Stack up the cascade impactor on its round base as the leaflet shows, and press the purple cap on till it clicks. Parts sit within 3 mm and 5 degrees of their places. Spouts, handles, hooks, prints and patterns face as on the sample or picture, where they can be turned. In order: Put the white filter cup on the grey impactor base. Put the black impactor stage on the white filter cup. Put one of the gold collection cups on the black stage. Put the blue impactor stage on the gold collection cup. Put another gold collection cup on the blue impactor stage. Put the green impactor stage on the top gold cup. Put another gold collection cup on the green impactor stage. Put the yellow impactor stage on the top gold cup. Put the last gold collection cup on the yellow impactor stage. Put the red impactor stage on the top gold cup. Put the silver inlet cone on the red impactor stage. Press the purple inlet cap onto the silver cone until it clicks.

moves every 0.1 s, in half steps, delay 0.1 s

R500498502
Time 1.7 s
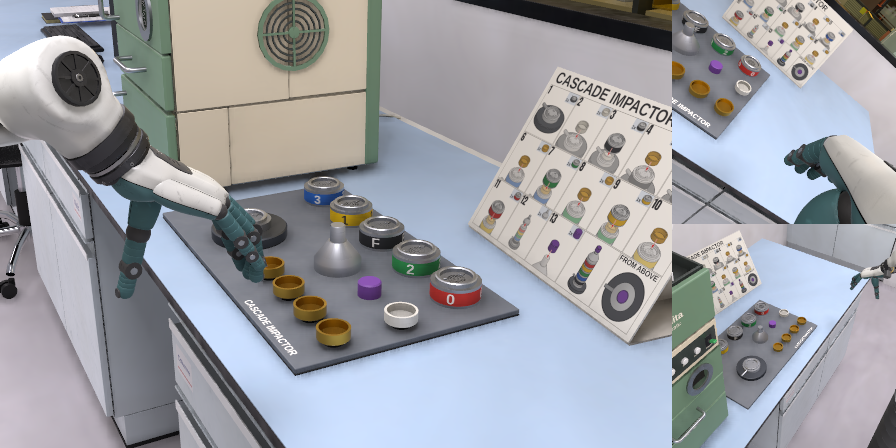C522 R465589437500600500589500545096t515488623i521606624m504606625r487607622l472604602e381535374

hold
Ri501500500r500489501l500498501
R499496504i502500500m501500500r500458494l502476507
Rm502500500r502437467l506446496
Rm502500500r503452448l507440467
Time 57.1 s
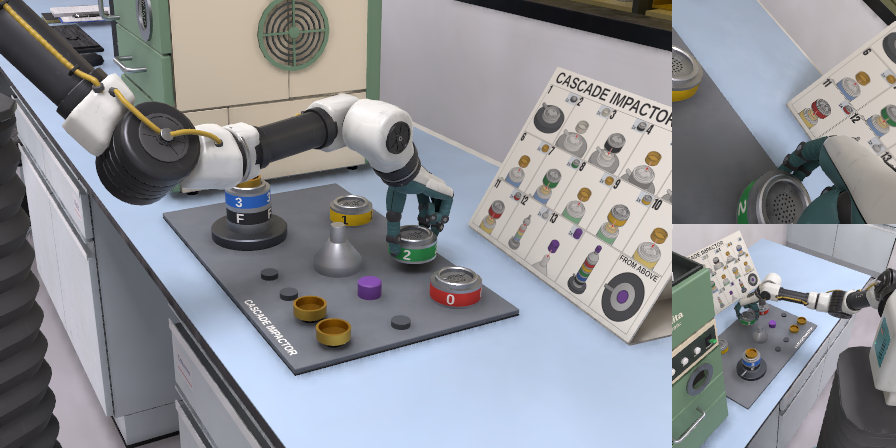C522 R527626550500600500566500575064t515508624i524587625m506587625r491540559l479539554e445576486

R429428552500498500500
R417436554
R413440552r499501499l500501499
R407448551
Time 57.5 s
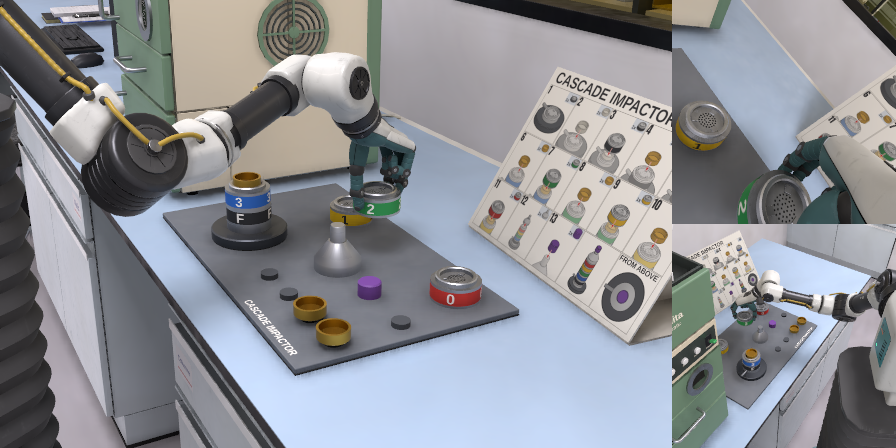C522 R511612561501600500566499575064t515508624i524587625m506588625r490541557l479541552e440579485

R404456548
R398464547r500501499l500501499
R397470541
R393478537
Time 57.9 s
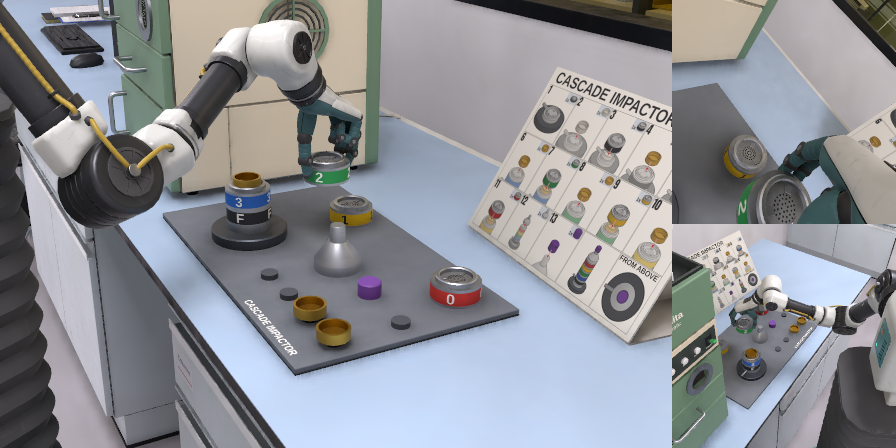C522 R491605570500600501566499575064t515508624i524587625m506588625r490542556l478542551e430588493

R392486533
R397496527500498500500
R406504519
R431512511
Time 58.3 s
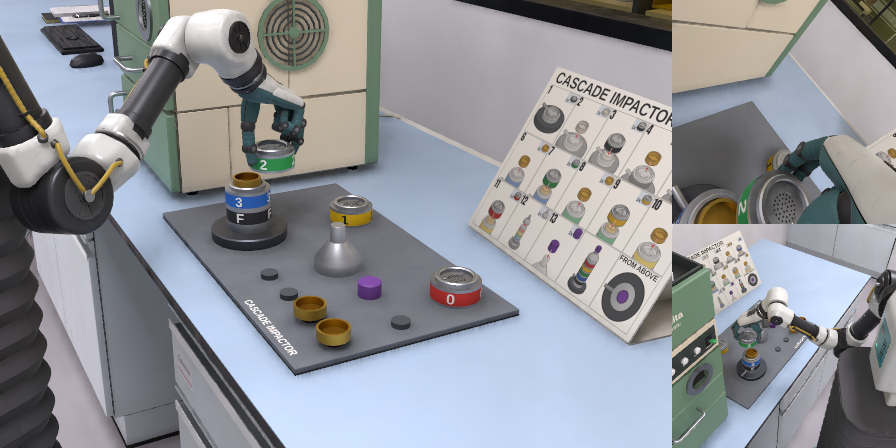C522 R470604576501600501565499576064t515508624i524587625m506588625r490542556l478542551e409596505

R459512507
R482506503
hold
hold
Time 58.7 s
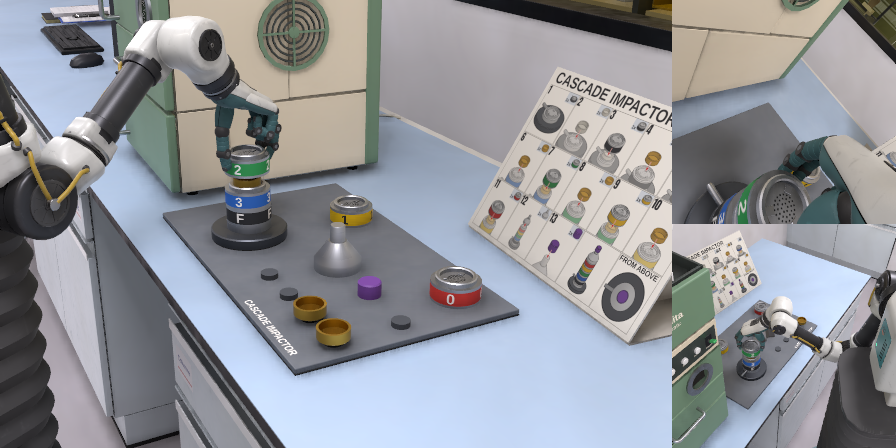C522 R465607576500600501565499576064t515508624i524587625m506588625r490542556l478542551e402597507

R498498500
R498500500498500502500
R498504500
R498506502
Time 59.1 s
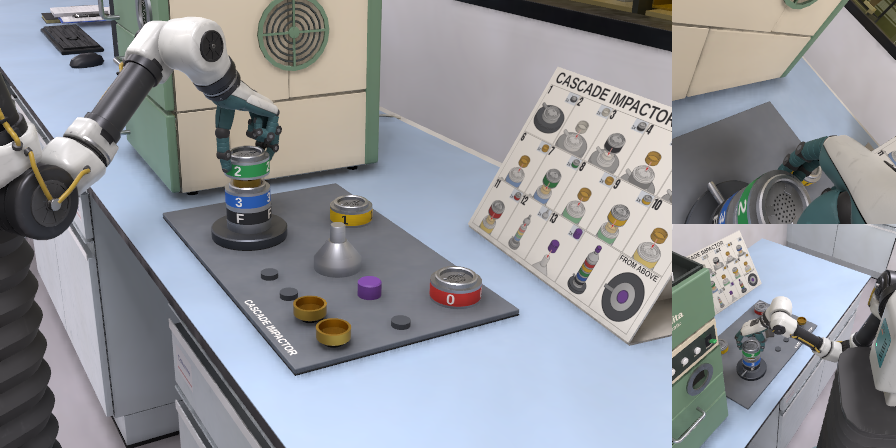C522 R465607576499600500565500576064t515508624i524587625m506588625r490542556l478542551e403597507

R498510500
R498508500
R498508500
R498506500
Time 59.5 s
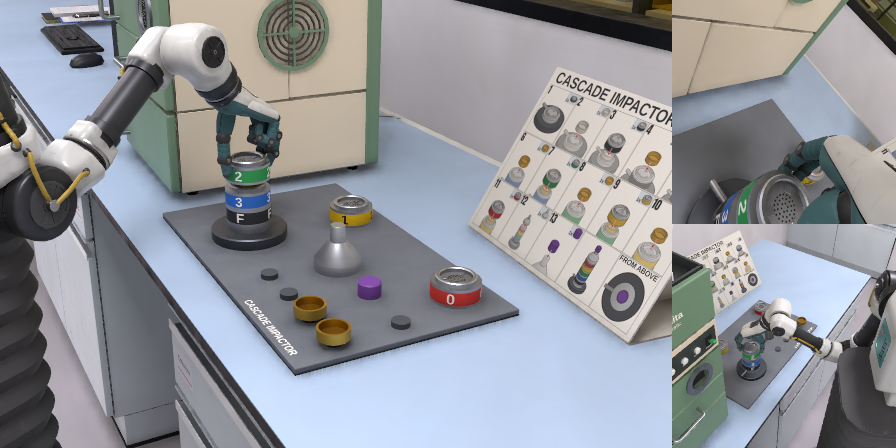C522 R465610576499600500565501576064t515508624i524587625m506588625r490542556l478542551e402597506

R496506501
R498506500
R498508500
R498508500
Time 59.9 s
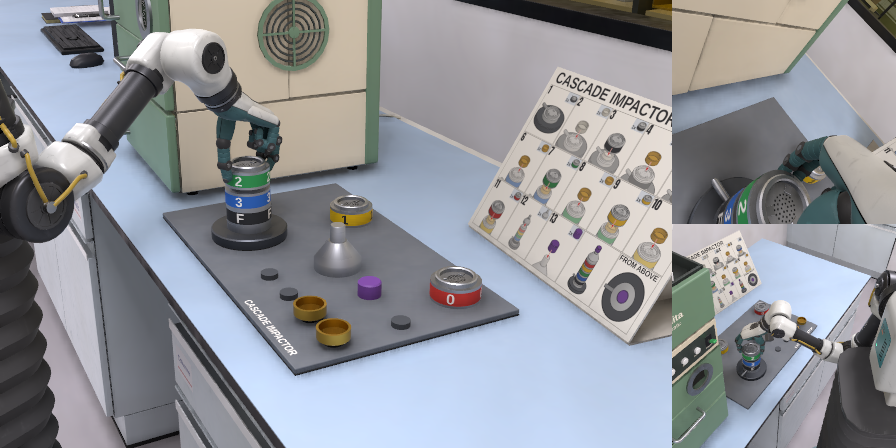C522 R465612576499600500565501576064t515508624i524587625m506588625r490542556l478542551e401597505

R496508501
hold
hold
hold
hold
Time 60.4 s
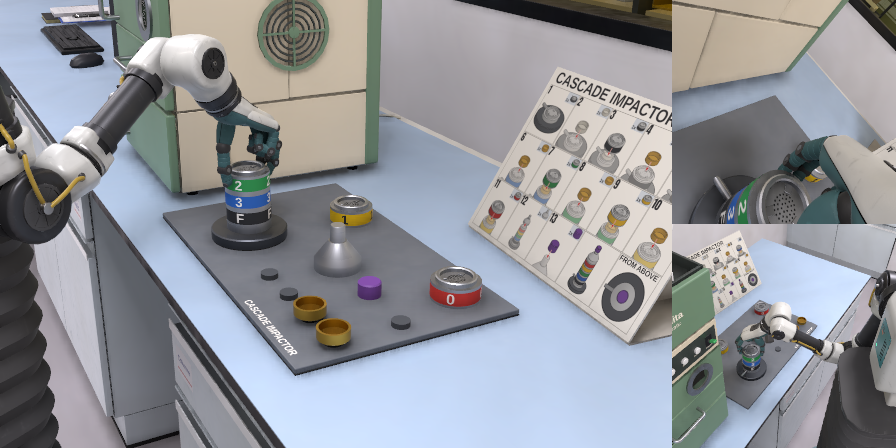C522 R464613577499600500565500576065t515507624i524587625m506588625r490542556l478542551e401598505

R498500500t501514499i500493500m500492499
Rt500501500i500500501m500499500
Rt500498500i500502500m500502500
Rt500497500i500504500m500504500
Rt500489500i500510499m500510500r500499502l500499501
Rr500497503l501498505
Rt500494500i500503500m500503500r500499506l500499503
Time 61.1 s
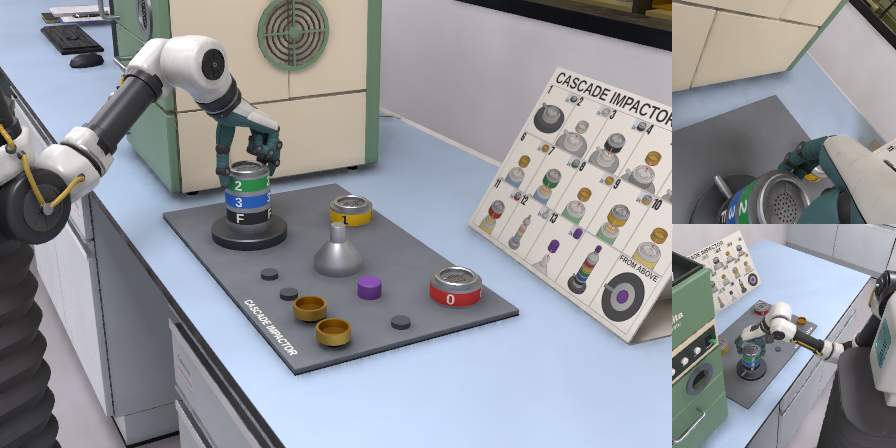C522 R464614576499600500565501576082t515499624i524596625m506596625r490541557l478541552e400598505

Rt500500499r500500504l501498503
R498490500t500502500r500500503l501498503
R498478500500500498500t500501500r500500502
R500464500500498498500r500500502
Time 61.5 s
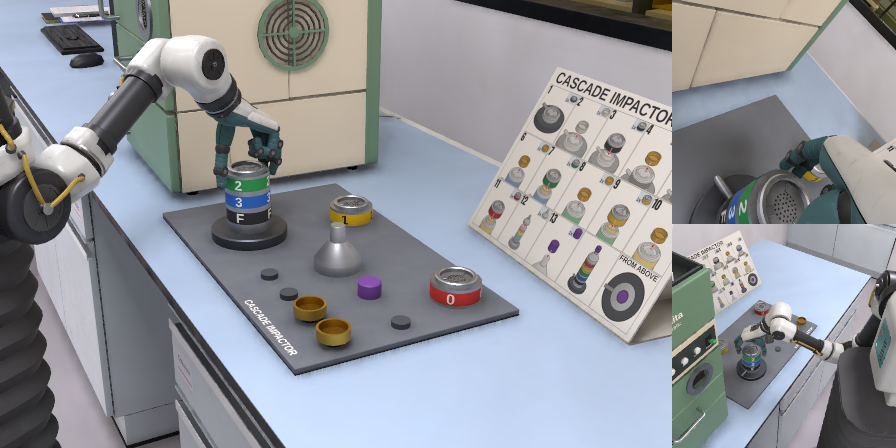C522 R464613576499600500565501576085t515497624i524596625m506596625r490540563l479539557e401598505

R504454499500496498500r500500502l500500502
R517456489500488498500r500500502
R535470476500480500500r500500502
R551488464500470500500l500501501
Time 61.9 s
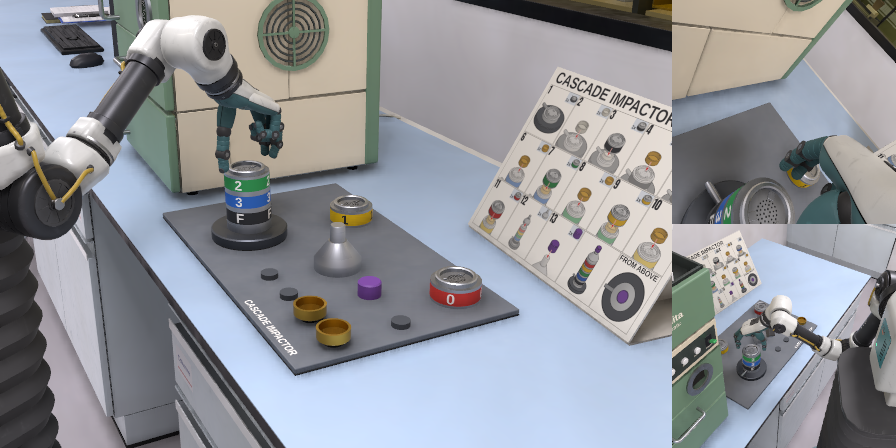C522 R467605575501600500561500580084t515497624i524596625m506596625r490540565l479538559e411596501

R557500452500462500500
R556508446500456500500
R550514443500452502500
R543516442500448502500
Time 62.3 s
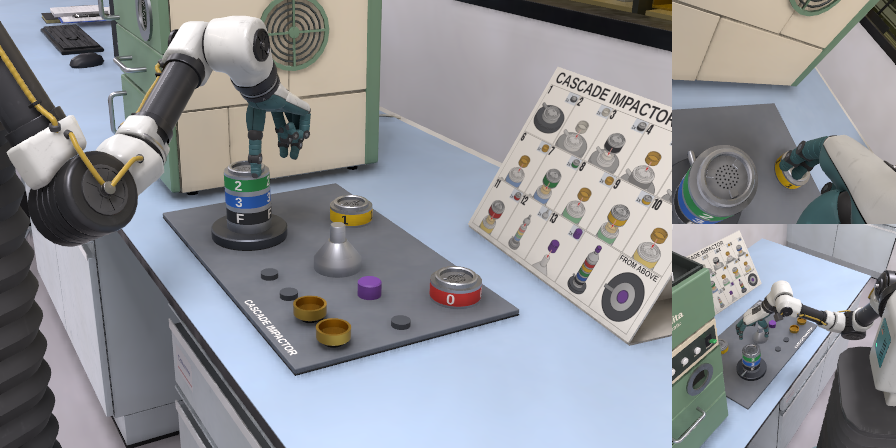C522 R479606565501600499536500593084t515497624i524596625m506596625r490540566l479539560e435581475

R540516443500448502500
R535518442500448500500
R532520444500450500500
R528520445500452500500
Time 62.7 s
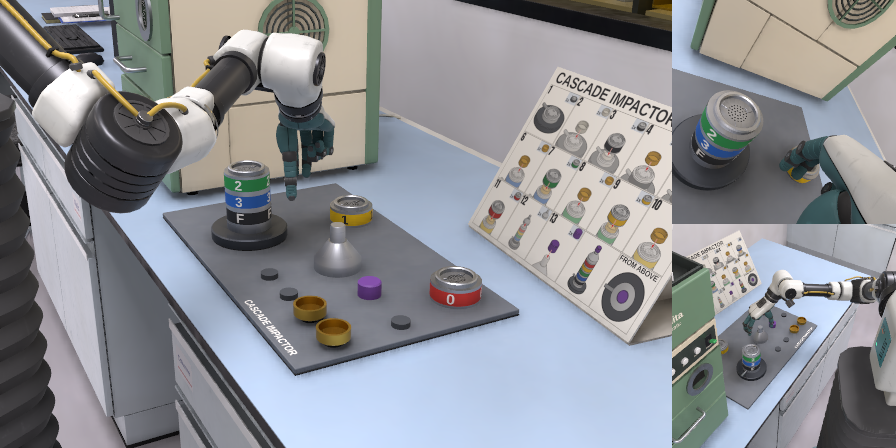C522 R487610553501600499500501600084t515497624i524596625m506596625r490540566l479539560e448561461

R524518446500452502500
R519518442500450502500
R517520439500448500500
R512524433500444500500
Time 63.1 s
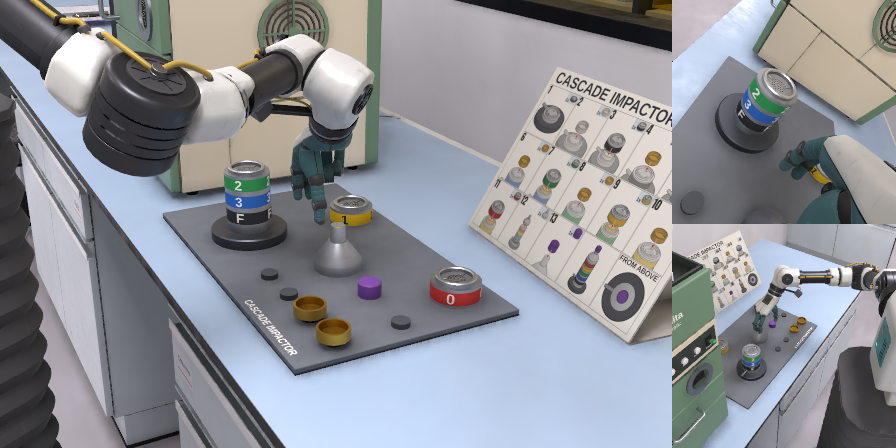C522 R492614541500600499465501594084t515497624i524596625m506596625r490540566l479539560e452555460

R509526428500442500500
R503530420500440500500
R499532415500440500500
R492534414498444500500
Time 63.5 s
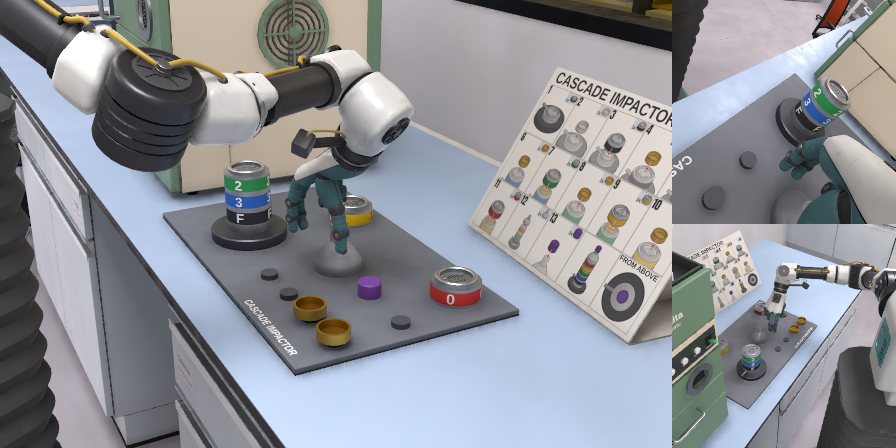C522 R494621525501600500431500572084t515497624i524596625m506596625r490540566l479539560e452556462

R487534417498450500500
R485530432498464500500
R486524454498478500500
R492514475500488500500
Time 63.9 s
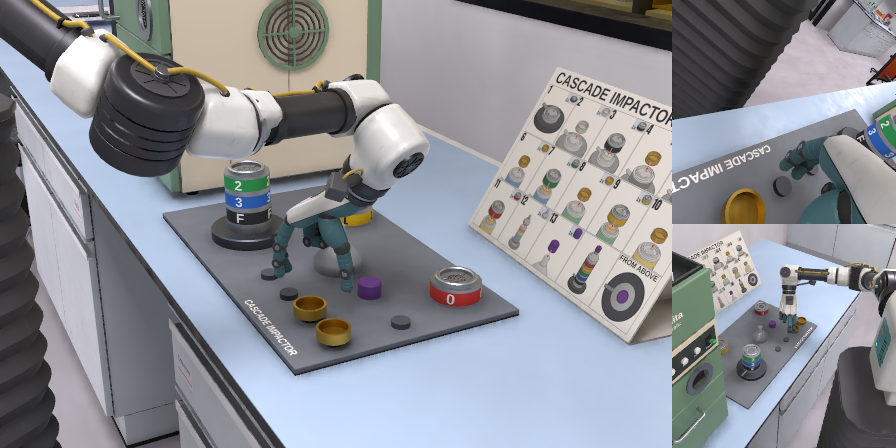C522 R492628510500600500412500547084t515497624i524596625m506596625r490540566l479539560e451557461

R494506491500494500500
hold
hold
hold
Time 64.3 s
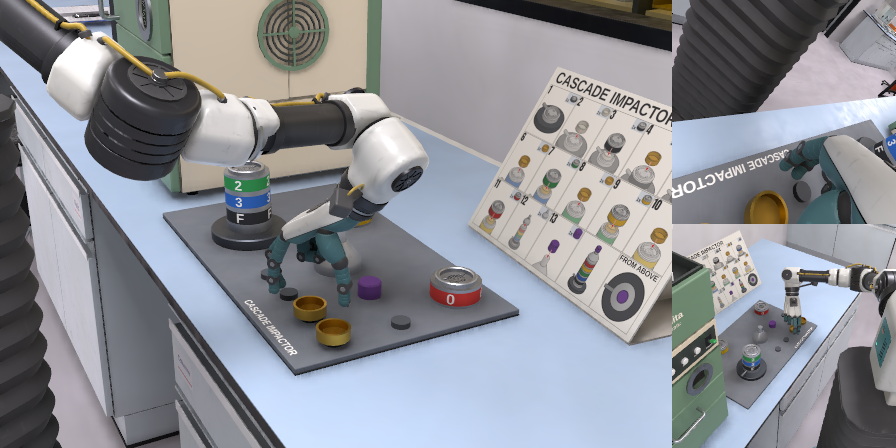C522 R492630507500600500410500544084t515497624i524596625m506596625r490540566l479539560e451557461

hold
R498508502t500506500i500496500m501495500
R500518502t500512500i500488500m501488500
R498520502t500503500i500499500m500499500
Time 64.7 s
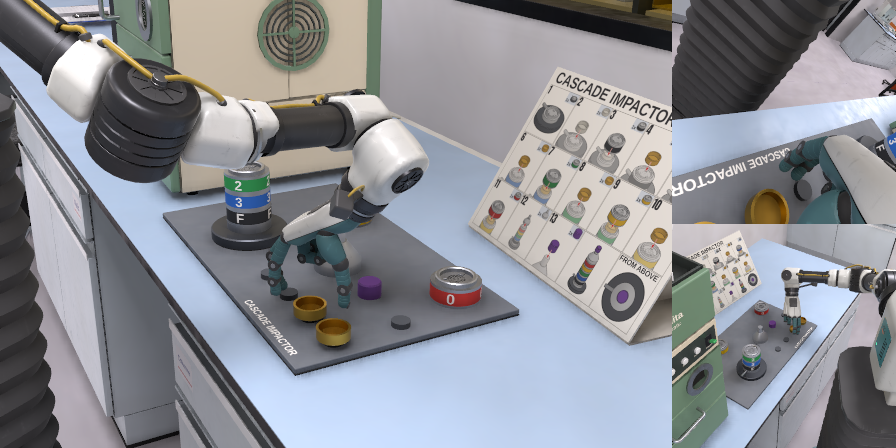C522 R492632508500600500410500544073t515503624i524591626m507591625r490540566l479539560e450559463

R498514502t500511500i500495500m500495499r500500498l500500499
R496508503t500503500i500499500m500498500r499500500l501500500
Rt500512500i499493500m500492500r500500499l500500499
Rt500499500i500497500m500497501r500500501l500500501
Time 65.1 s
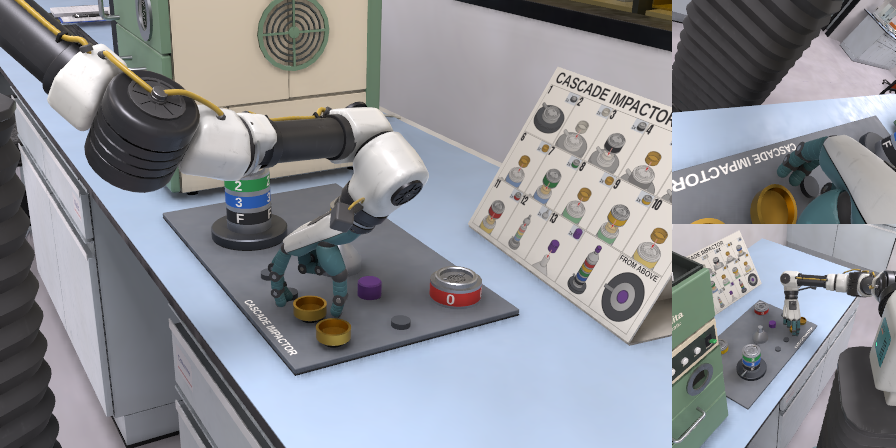C522 R492634508500600500410500544060t515511624i524586626m506586625r490540565l479539559e450562464

R498496500t500507500i500497500m500496500r500500499l500500499
Rt500496500i500499500m500501500r500500501l500500501
Rm500501500
Rt500509500i500489500m500488500
Rm500488500
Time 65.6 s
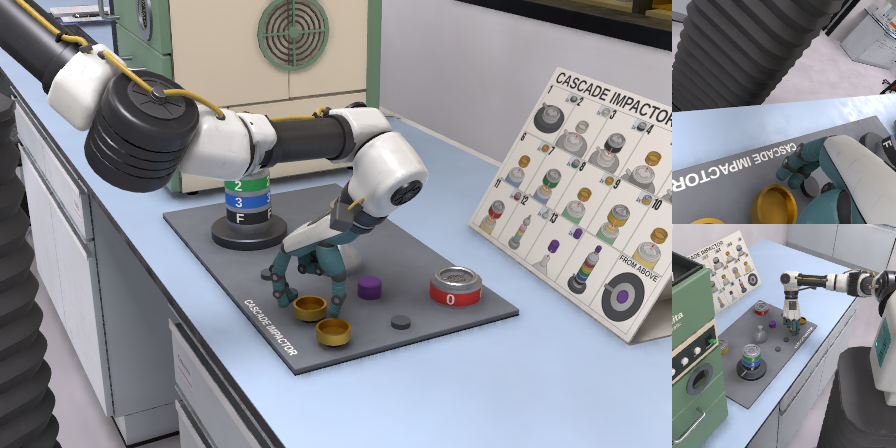C522 R492634508500600500410500544058t515511625i523583626m506584625r490540566l478539560e450562464

Rt500511500i500488500m500487500
Rt500501499i500498499m500499499
Rt501507498i500497499m500498498r500500498l501500498
Rt501515497i499495499m500496498r500500497
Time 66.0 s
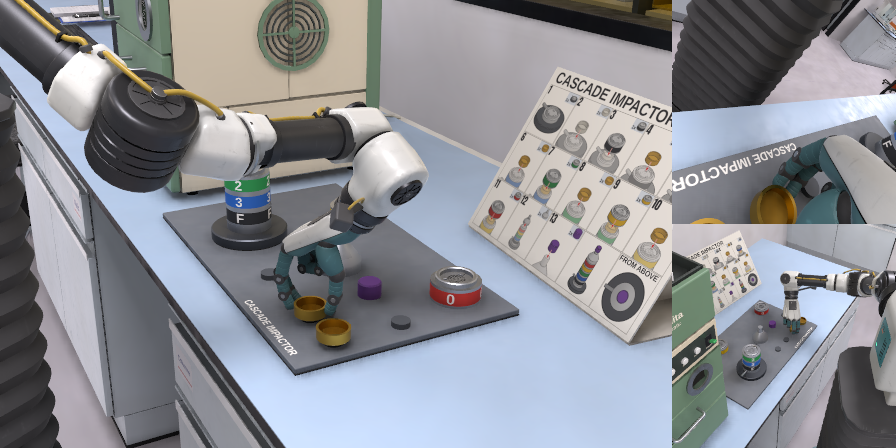C522 R492634508500600500410500544040t515518625i524574625m506573625r490540566l478539560e450562464

Rt501517497i499492499m500493499r500500497l501500497
Rt501516497i499490498m499492498r500500497
R498490502500502500500t501516497i499489498m499490498r500500497l501500497
R499478504500504500500r500500497
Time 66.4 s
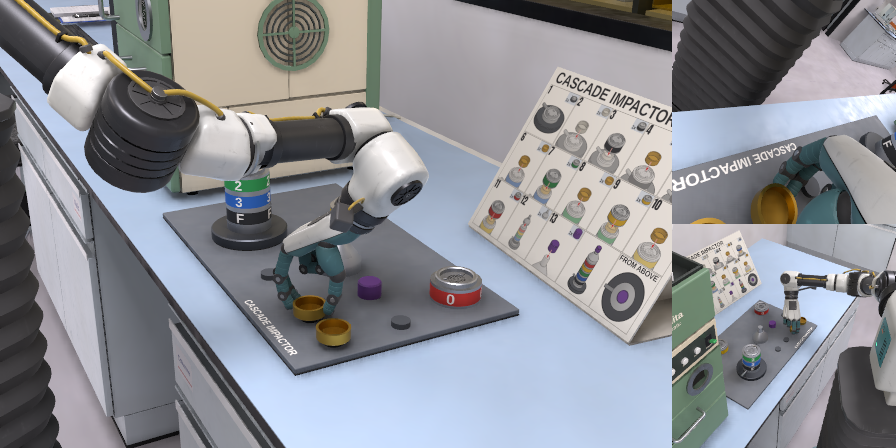C522 R492634508500600500410500544037t515521624i524574625m506572625r490540562l479539557e450561464

R503460516500510500500r500500497l500500498
R508444535500518500500t501518496m500493497r500501497l500500498
R511434559500528500500
R509430580500536500500i499491498m500493498r500501498l500501498
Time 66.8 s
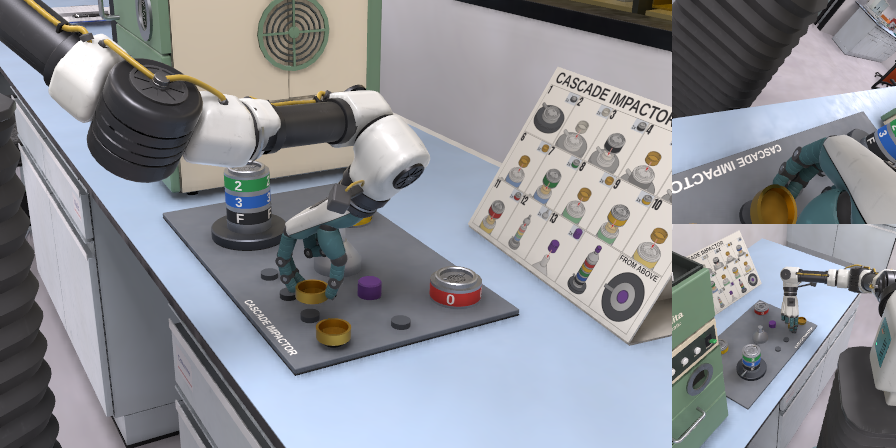C522 R493626513500600500415500552037t515520624i524573625m506572625r490540559l479539554e452556462

R504432590500544500500
R499438597500550498500
R491444597500554500500r499501499l500501499
R483450596502554500500
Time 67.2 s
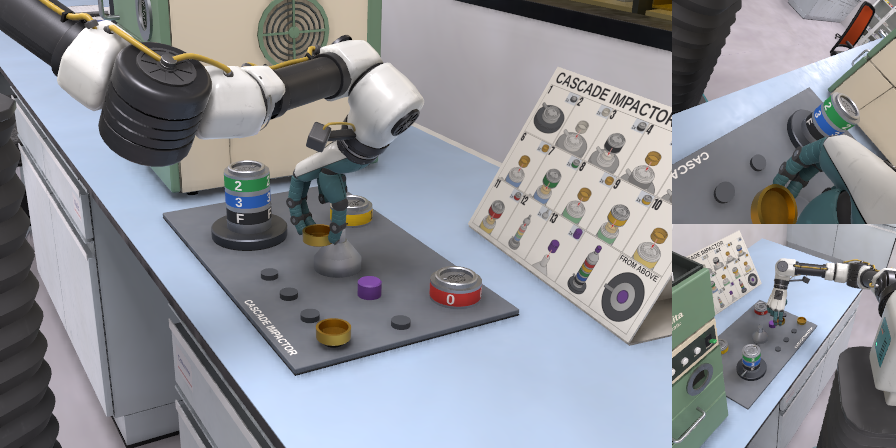C522 R494613531501600499436501577037t515521624i524573625m506572625r490541557l479540552e454554463

R474456593502554500500
R466464591500552500500r500502499l500501499
R457470588500552500500
R451476589502552500500
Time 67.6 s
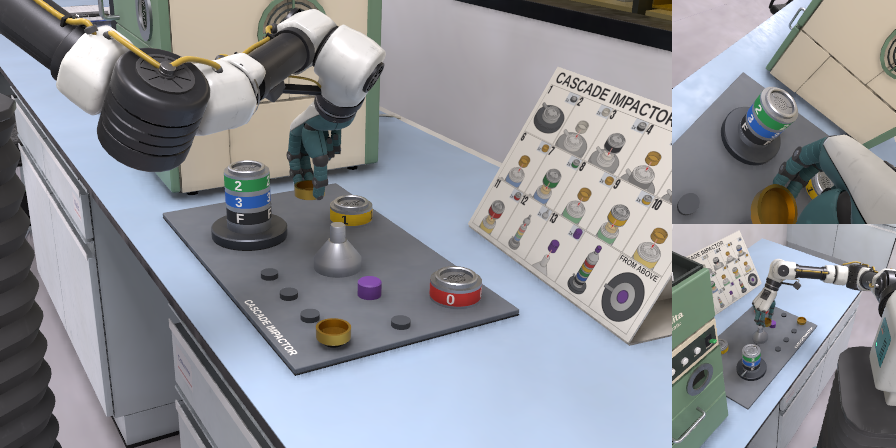C522 R489605550500600499468501595037t515521624i524573625m506572625r490543556l478542551e451560465

R441480586502550498500
R432486584500546500500
R429492576500542500500
R429502564500536498500
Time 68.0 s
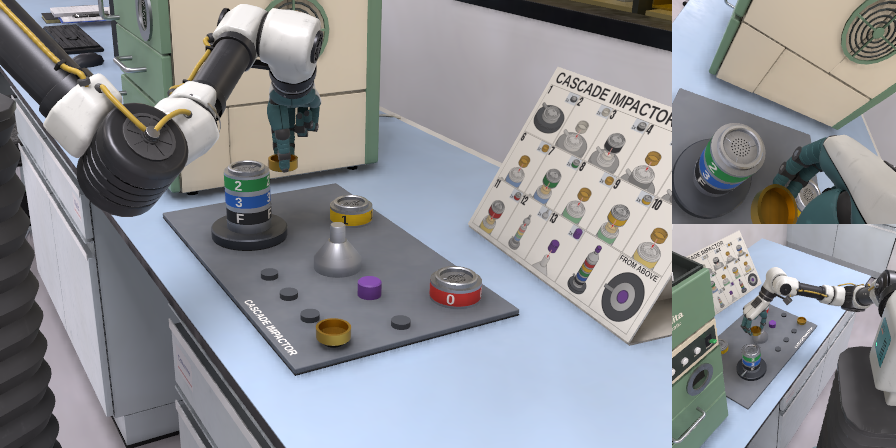C522 R477602567500600500502500600037t515521624i524573625m506572625r490543556l478542551e438581481

R435508551500528498500
R452510530500516500500
R472508515500508500500
R488504504
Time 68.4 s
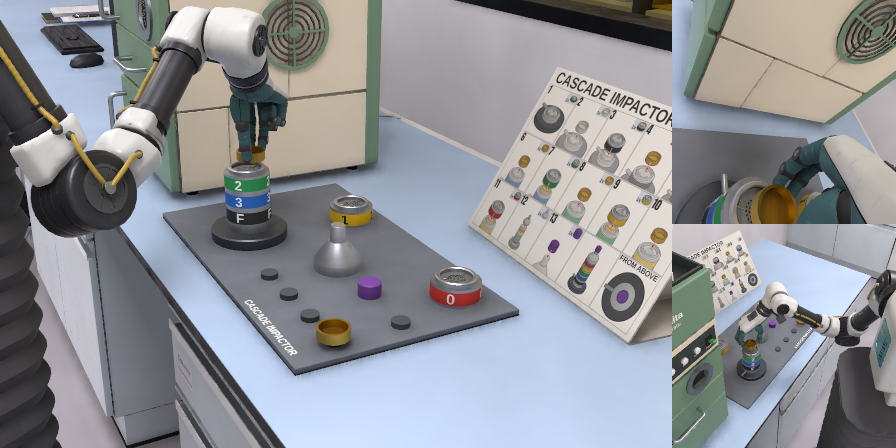C522 R466604577500600500519500598037t515521624i524573625m506572625r490543556l478542551e421592495

hold
hold
hold
R498500502
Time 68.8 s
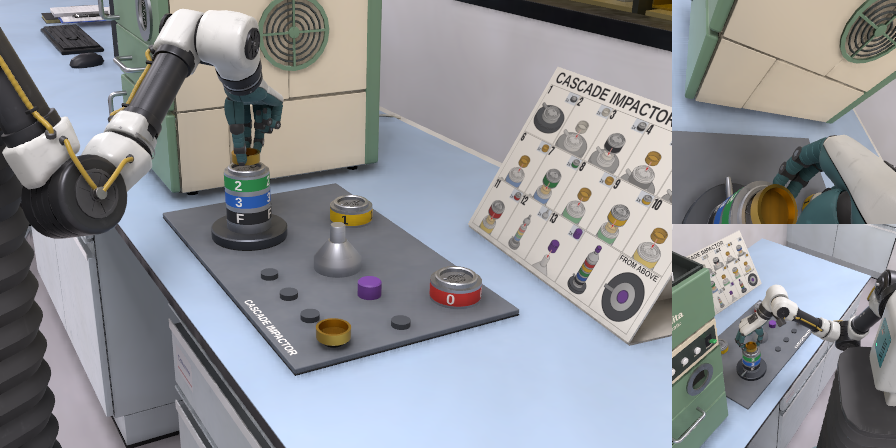C522 R465604577500600500520500598037t515521624i524573625m506572625r490543556l478542551e421592496

R498504500
R500508500500500498500
R500508498
R498508498
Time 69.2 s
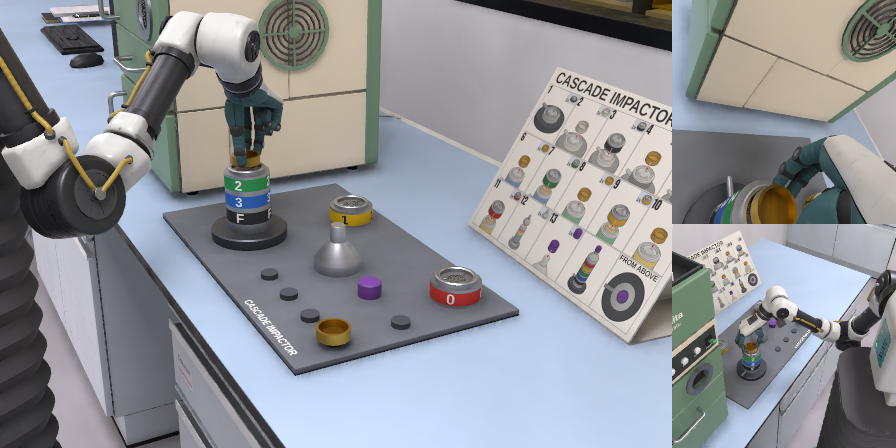C522 R465606577501600500520500598037t515521624i524573625m506572625r490543556l478542551e420593496

hold
hold
hold
Rt502511498i499494499m500495499
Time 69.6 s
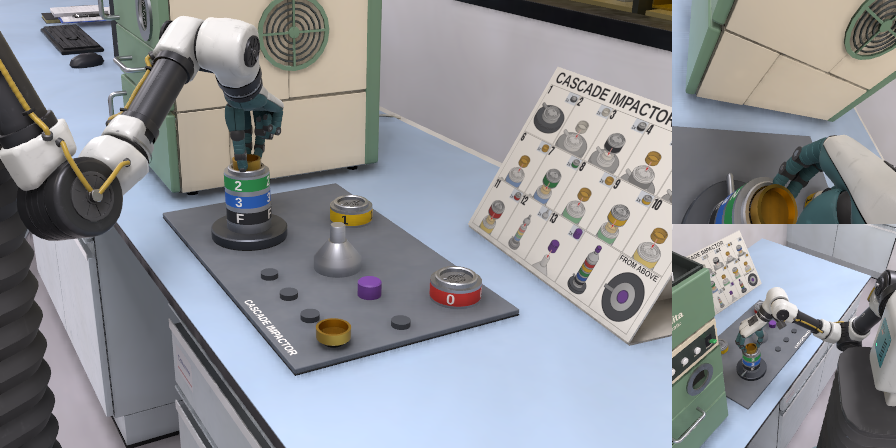C522 R465607576501600500520500598037t515521624i524573625m506572625r490543556l478542551e419593495

Rt500502500i500499500m500499500
Rt500498500i500502500m500502500
Rt500497500i500504500m500504500
Rt500493500i500508500m500509500r500499501l500499501
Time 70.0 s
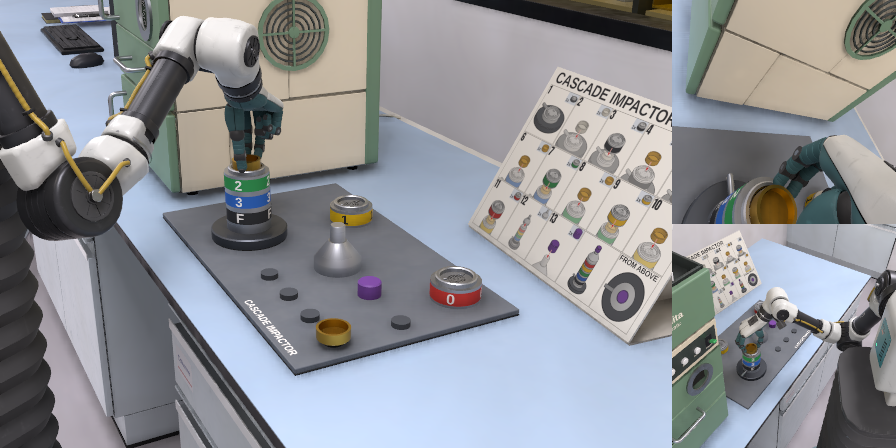C522 R465607576501600500520500598042t515518624i524576625m506574625r490543556l478542551e419593495

Rt500482500i500518500m500522500r500499502l501497503
Rt500480500i500519500m500526499r500498506l501498505
Rm500515500r500499504l500499503
Rm500504500r500497504l500501504
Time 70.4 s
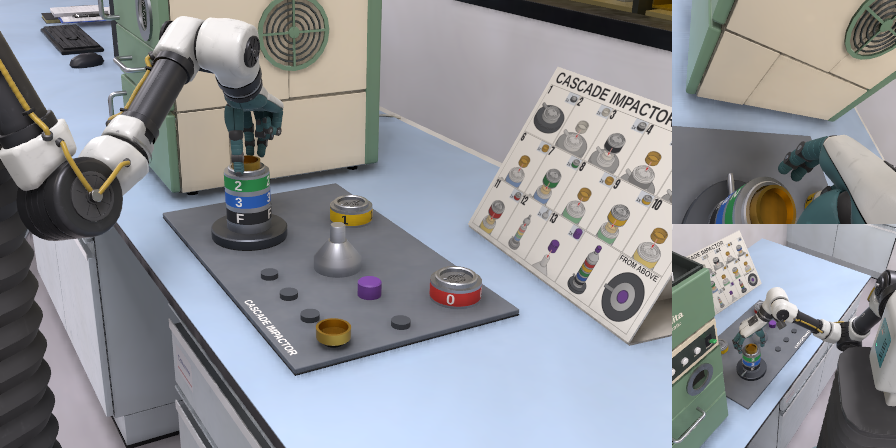C522 R465607576501600500520500598085t515498625i524596626m506599625r490541561l478540555e419593495

Rr500498504l500500503
R498492502m500498500
R498484502l500500501
R504476501500500502500r500501501l501500501
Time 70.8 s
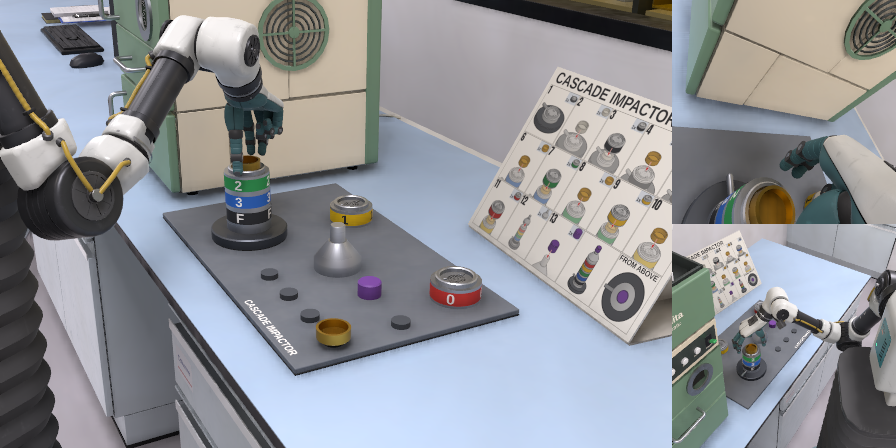C522 R465606577501600500520500598086t515496624i524597626m506597625r490539564l478540558e420593496

R518474499r500501501
R538478500r500501501
R563488504l500499501
R585502511r500500501
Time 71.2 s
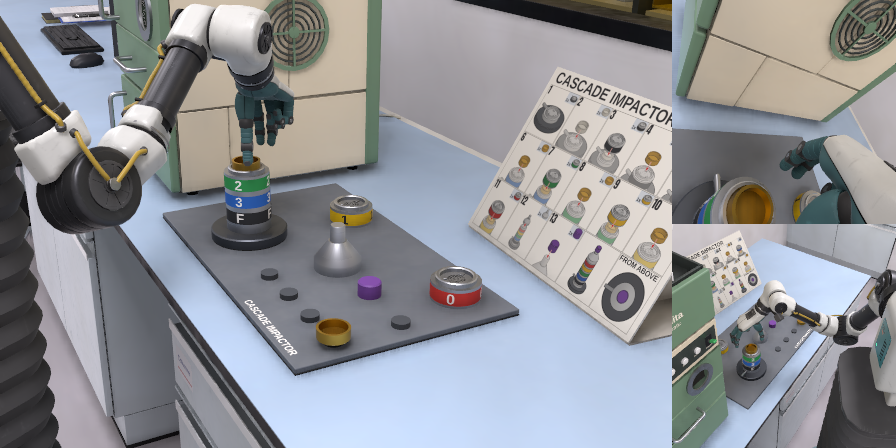C522 R473602577500600500520500598086t515496624i524597626m506597625r490540566l479539559e429588495

R595518521
R592532530
R583544537
R571550541
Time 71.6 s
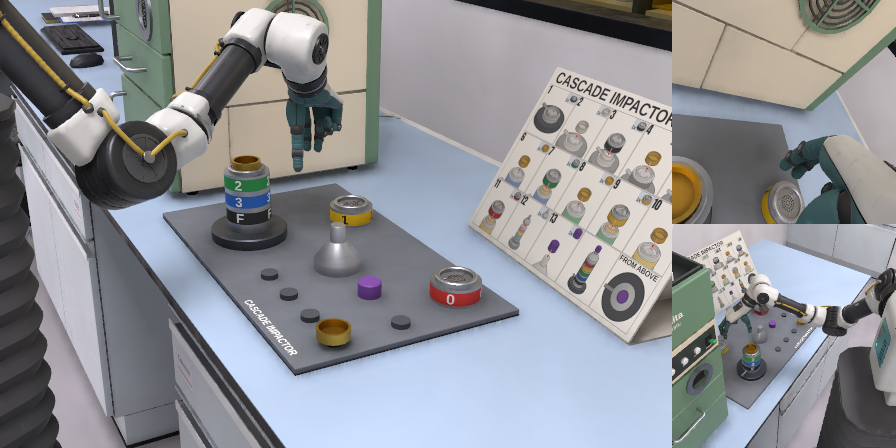C522 R492609582499600500520501598086t515496624i524597626m506597625r490540566l479539560e437583504

R562556543
R551558542
R541558540
R530550536
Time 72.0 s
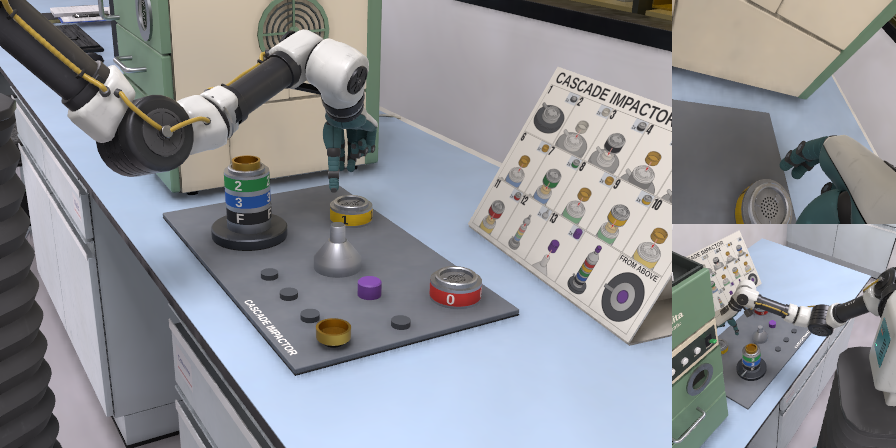C522 R504621591499600500520501598086t515496624i524597626m506597625r490540566l479539560e439577518

R516538524
R506524513
hold
hold
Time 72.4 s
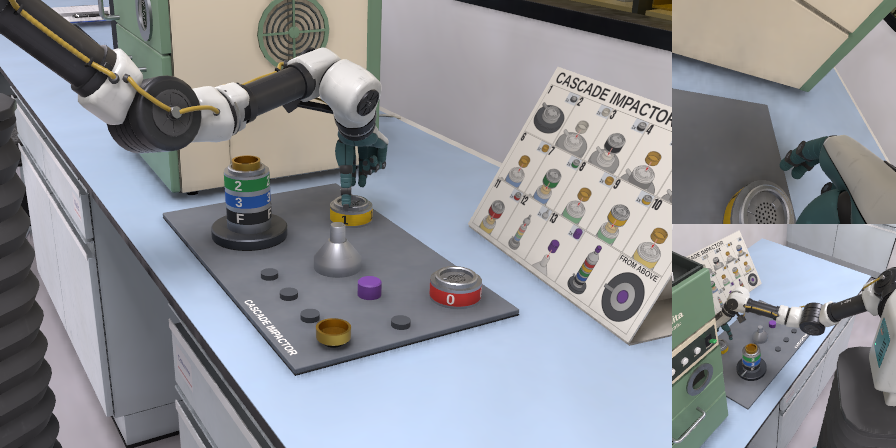C522 R507627594499600500520500598086t515496624i524597626m506597625r490540566l479539560e440574524

hold
R496498501
hold
hold
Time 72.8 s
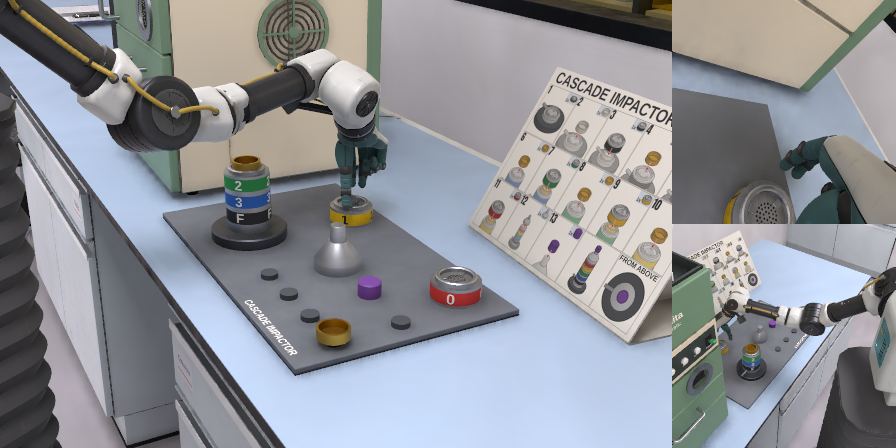C522 R507627594500600500520500598086t515496624i524597626m506597625r490540566l479539560e440574524

R496512499
R495528497500498498500
R495534497
R498524498
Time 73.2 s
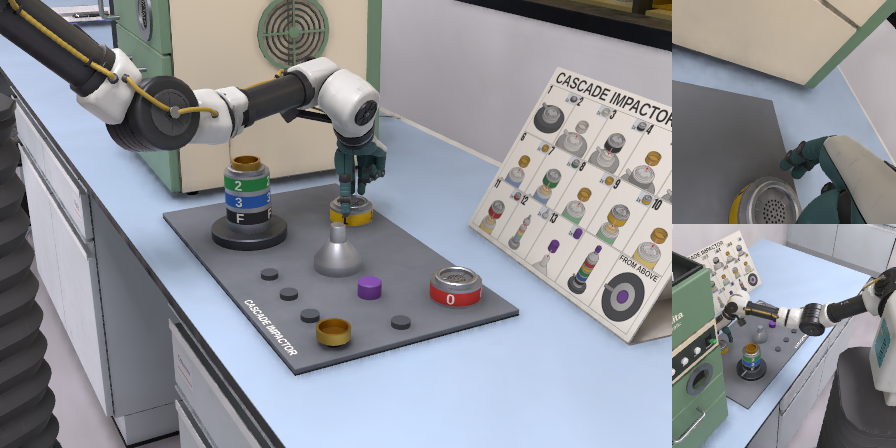C522 R507632594500600500519500598086t515496624i524597626m506597625r490540566l479539560e439575525

R498512498
hold
hold
hold
hold
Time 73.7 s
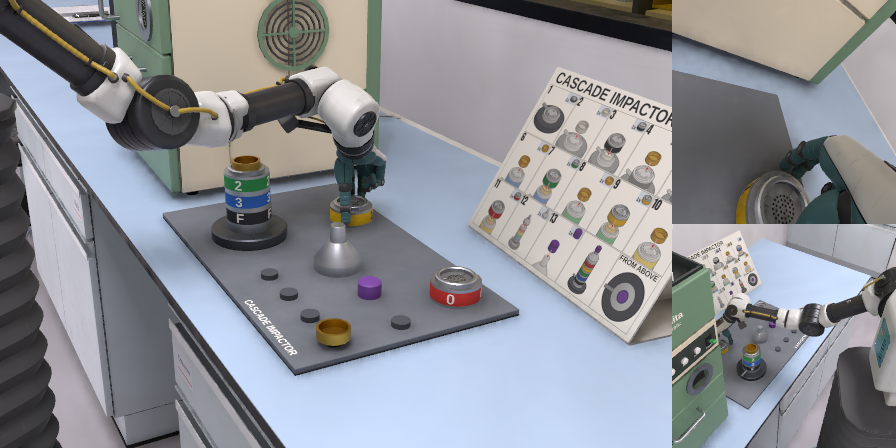C522 R507635594500600500519500598086t515496624i524597626m506597625r490540566l479539560e439574525

hold
R498494498
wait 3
Rt500511500i500489500m500488500
hold
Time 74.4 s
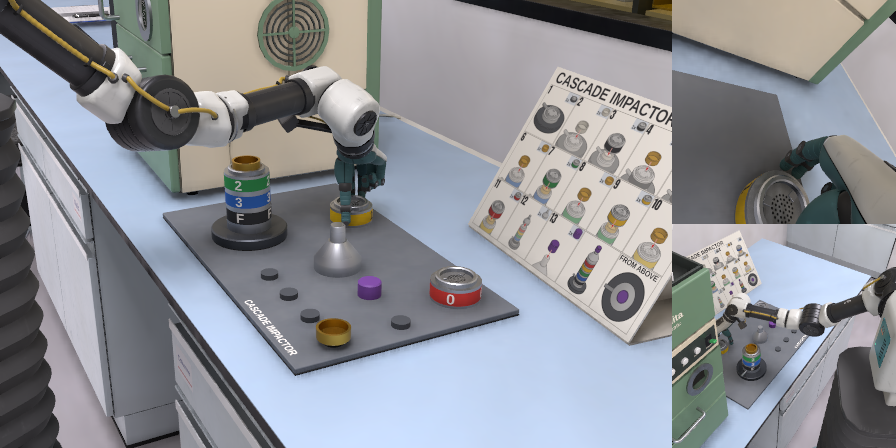C522 R507634594500600500519500598085t515496625i524596626m506597625r490540566l479539560e439574525

Rt500510500i500489500m500488500
Rt500501500i500496500m500499500
Rt500508500m500497499r500500499l500500499
Rt501520499i499493500m500493499r500500497l501500497
Rt502528497i499489499m500488498
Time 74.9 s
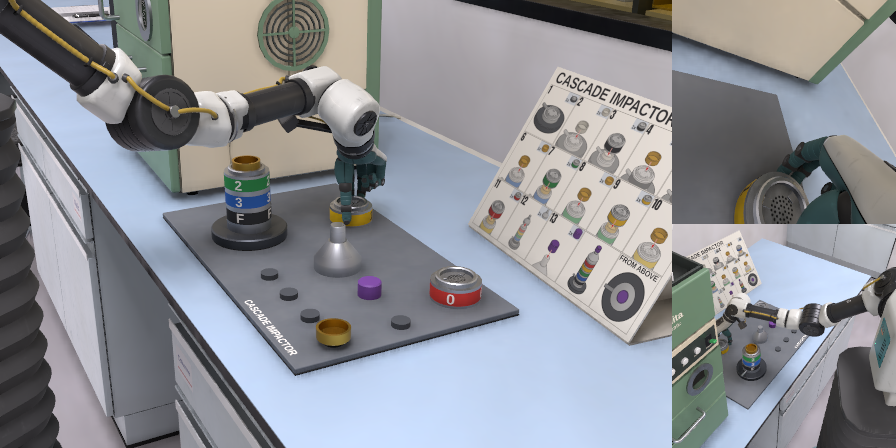C522 R507634594500600500519500598067t515505625i524586626m506586625r490540566l478539559e439575525

Rr500500497l501501497
R496488499t501527497i499485499m500485498r500500497
R494476499r500500497l500500498
R487456496r500500497l500500498
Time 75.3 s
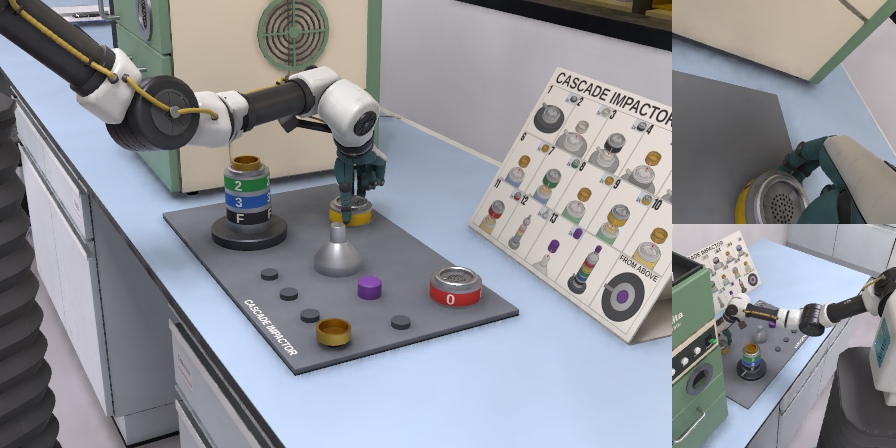C522 R507633594500600500519500598064t515507624i524586625m506586625r490540561l479540555e439575524

R476434490500500502500
R465416485r500501497l500501498
R455406483
R446404478
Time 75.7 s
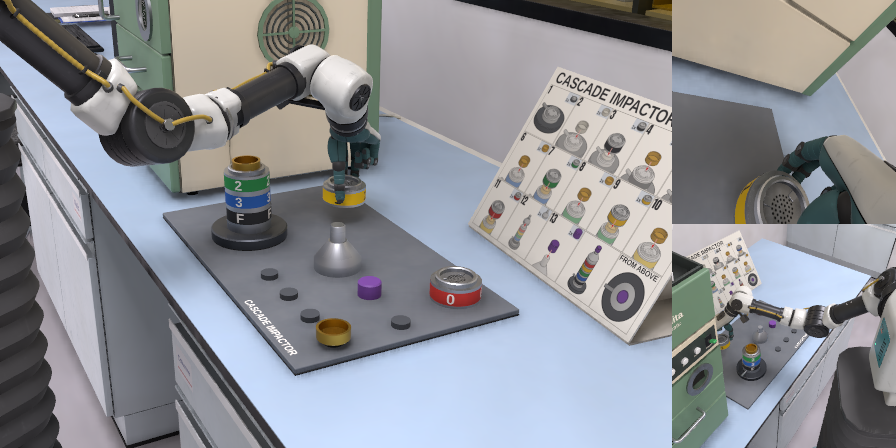C522 R502620592500600500519500598064t515507624i524586625m506586625r490540558l479540553e437579516

R439404475500500500500t502527497r499501499l500501498
R431412473
R422418470
R416434469r500501499
